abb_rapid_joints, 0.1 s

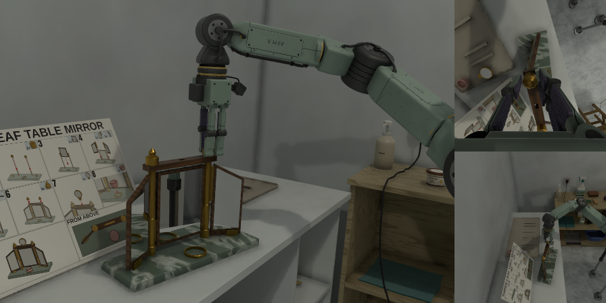R joints 36 117 -86 83 -64 97 164, 761 89 232, 0 1 -100, -91 42 0, 32. Torso joints 614. Base. Camera 198 896 428, 53 -83 -21, -84 -55 5
MoveAbsJ [36.1,116.7,-85.6,82.6,-63.5,97.1,164.0], vmax, fine, tool0;
g_MoveTo 32.1;
Set_torso [614.2];
Set_base [0.0,0.0,0.0];

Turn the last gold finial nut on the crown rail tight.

MoveAbsJ [35.8,115.9,-84.4,82.5,-64.9,98.4,153.1], vmax, fine, tool0;
Set_base [0.3,0.0,0.0];
